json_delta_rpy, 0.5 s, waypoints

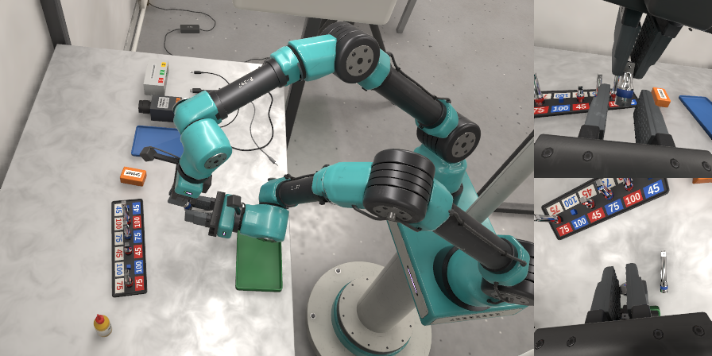R 777 -43 170, 33 1 -94, -15 -99 -6, 11. L 746 -34 127, 96 -28 4, -28 -96 0, 30. Camera 786 554 1092, -20 -56 -81, -98 15 13

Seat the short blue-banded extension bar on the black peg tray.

{"right": {"position": {"x": 86.7, "y": -67.6, "z": -65.2}, "rotation": {"roll": -3.6, "pitch": -18.0, "yaw": 14.3}, "grip": 0.00}, "left": {"position": {"x": -42.8, "y": 12.0, "z": -2.0}, "rotation": {"roll": 1.2, "pitch": 2.3, "yaw": -1.1}}}
